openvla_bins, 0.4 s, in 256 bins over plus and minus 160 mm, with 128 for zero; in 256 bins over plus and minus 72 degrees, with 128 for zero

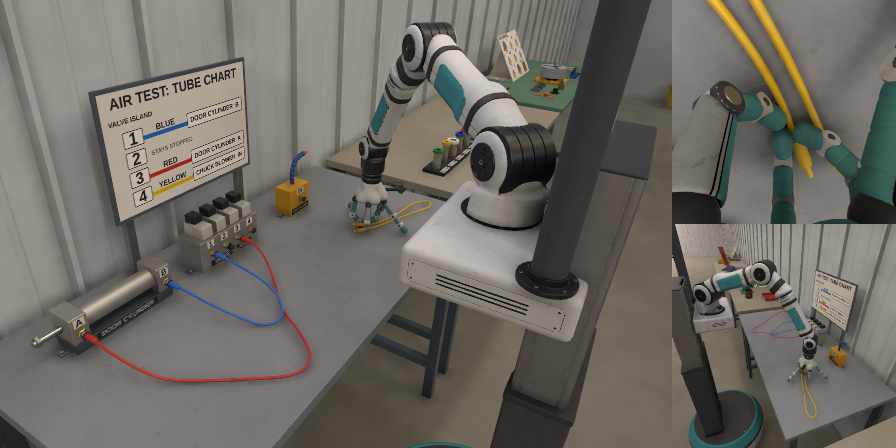R 100 1 1584, -3 88 48, -71 32 -63, 8, tips 0 -10 133, 113 -37 129, 10 12 132, -7 8 133, -112 -36 130. Base. Camera 771, 3 -87 -49

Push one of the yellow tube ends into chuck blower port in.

128 128 128 128 128 128 0 128 133 128 128 128 128 129 129 128 131 123 128 128 128 128 128 128 128
